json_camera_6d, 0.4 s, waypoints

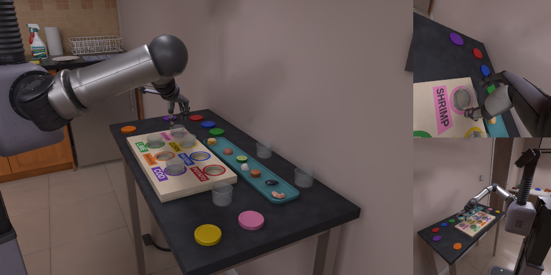R -101 -63 1146, 1 92 39, 53 -34 78, 57, tips 12 4 105, 20 74 105, 5 74 105, -8 34 55. Base. Camera 1336, -2 -92 -40
{"arm": {"position": [-0.101, -0.063, 1.146], "rotation": [-0.849, -0.197, 0.491, 0.528, -0.340, 0.778], "gripper": 0.057, "thumb": [0.012, 0.004, 0.105], "index": [0.020, 0.074, 0.105], "middle": [0.005, 0.074, 0.105], "ring": [-0.008, 0.034, 0.055]}, "base": [0.000, 0.000, 0.000]}

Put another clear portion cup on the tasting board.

{"arm": {"position": [0.006, -0.044, 1.100], "rotation": [-0.493, -0.335, 0.803, 0.870, -0.207, 0.447], "gripper": 0.058, "thumb": [0.012, 0.004, 0.105], "index": [0.020, 0.074, 0.105], "middle": [0.005, 0.075, 0.105], "ring": [-0.008, 0.034, 0.055]}, "base": [0.000, 0.000, 0.000]}
